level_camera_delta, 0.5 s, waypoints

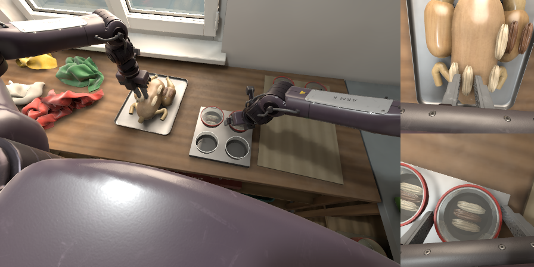R 167 617 383, -8 91 40, 98 0 18, 110. L -244 567 480, 5 100 -1, 97 -5 -22, 22. Base. Camera 661, 0 89 46, 100 0 0

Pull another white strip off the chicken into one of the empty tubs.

R500499499500500500501 L500501500500500500487 B500500500
